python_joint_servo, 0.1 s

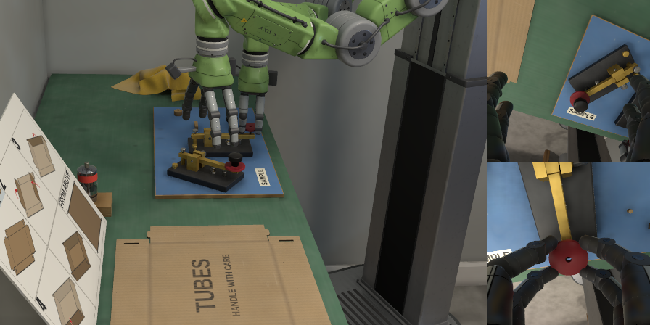R joints -27 -21 59 64 135 126 -80, 421 -28 73, 1 0 -100, -47 -88 0, 22, tips 19 -19 146, 18 19 146, -18 19 146, -18 -20 146. L joints -5 34 9 71 118 151 -147, 608 148 167, 0 0 -100, 0 -100 0, 126, tips 18 74 147, 18 -74 147, -18 -74 147, -18 74 147. Torso joints 802. Base. Camera 1149 1320 705, -42 -80 -43, -89 45 5
right.servo_j([-0.467, -0.368, 1.026, 1.114, 2.358, 2.204, -1.397])
right.gripper.move(0.022)
right.move_thumb(0.019, -0.019, 0.146)
right.move_index(0.018, 0.019, 0.146)
right.move_middle(-0.018, 0.019, 0.146)
right.move_ring(-0.018, -0.020, 0.146)
left.servo_j([-0.093, 0.586, 0.165, 1.235, 2.054, 2.628, -2.565])
left.gripper.move(0.126)
left.move_thumb(0.018, 0.074, 0.147)
left.move_index(0.018, -0.074, 0.147)
left.move_middle(-0.018, -0.074, 0.147)
left.move_ring(-0.018, 0.074, 0.147)
torso.move(0.802)
base.move(0.000, 0.000, 0.000)

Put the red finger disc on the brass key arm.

right.servo_j([-0.467, -0.361, 1.005, 1.113, 2.373, 2.180, -1.382])
right.gripper.move(0.007)
right.move_thumb(0.018, -0.008, 0.143)
right.move_index(0.019, 0.005, 0.141)
right.move_middle(-0.017, 0.004, 0.141)
right.move_ring(-0.017, -0.007, 0.142)
